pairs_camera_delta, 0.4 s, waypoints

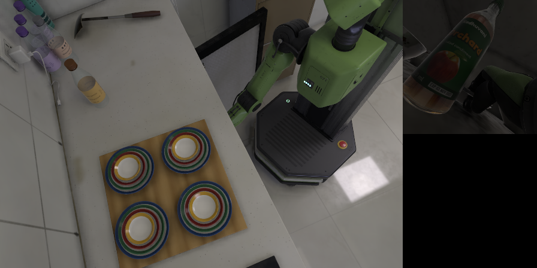R -140 201 1284, -56 73 38, -55 2 -83, 5, tips 15 31 124, 23 51 126, 7 51 123, -10 40 63. Base. Camera 1254, -11 -41 -90

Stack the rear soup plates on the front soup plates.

position x=+1 y=-4 z=-8 rotation rx=+0.1 ry=-0.1 rz=-0.1 grip=-5 thumb thumb_x=+2 thumb_y=+22 thumb_z=-7 index index_x=-2 index_y=-10 index_z=-4 middle middle_x=-1 middle_y=-6 middle_z=-2 ring ring_x=+0 ring_y=+1 ring_z=-5 | base forward=+0 left=+0 turn_left=+0.0
